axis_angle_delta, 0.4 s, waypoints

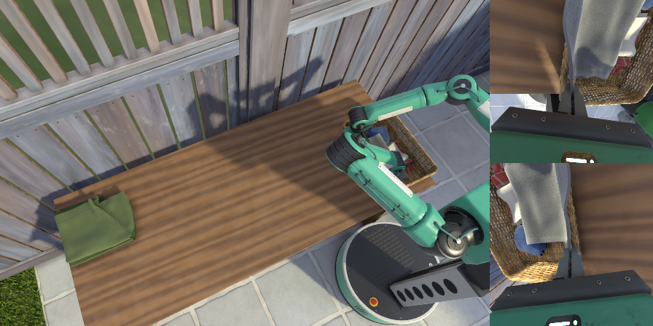R 598 64 936, -6 -27 -96, 5 96 -28, 3. L 369 65 932, -5 -28 -96, -4 -96 28, 3. Base. Camera 156 912 2326, 38 -21 -90, -48 -88 1

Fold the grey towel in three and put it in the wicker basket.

right position: -0.1 -0.7 -1.1; rotation: 1.00 -0.09 0.01 5.4; gripper: 0.0
left position: 0.0 -0.8 -0.7; rotation: 1.00 -0.06 0.00 4.9; gripper: 0.1
base: 0.0 0.0 0.0
